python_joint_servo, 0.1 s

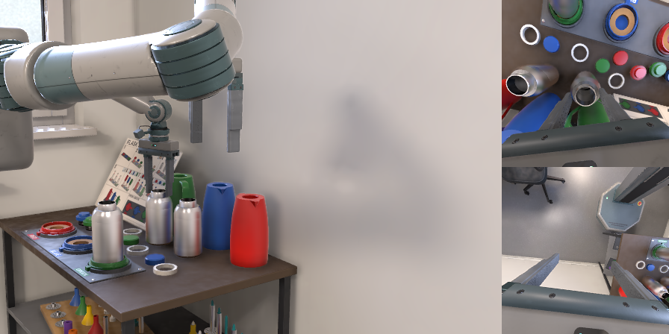R joints 107 76 -83 132 -71 105 -122, 397 -390 445, 0 0 -100, 0 100 0, 128. L joints 94 45 -118 92 92 -65 73, 633 320 172, 0 0 -100, -44 90 0, 68. Torso joints 814. Base. Camera -243 -1421 626, 57 80 -19, 82 -58 2
right.servo_j([1.865, 1.329, -1.449, 2.302, -1.242, 1.825, -2.124])
right.gripper.move(0.128)
left.servo_j([1.635, 0.779, -2.053, 1.612, 1.597, -1.132, 1.268])
left.gripper.move(0.068)
torso.move(0.814)
base.move(0.000, 0.000, 0.000)

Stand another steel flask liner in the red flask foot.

left.servo_j([1.636, 0.778, -2.053, 1.612, 1.598, -1.133, 1.267])
left.gripper.move(0.028)
base.move(0.000, 0.000, -0.001)
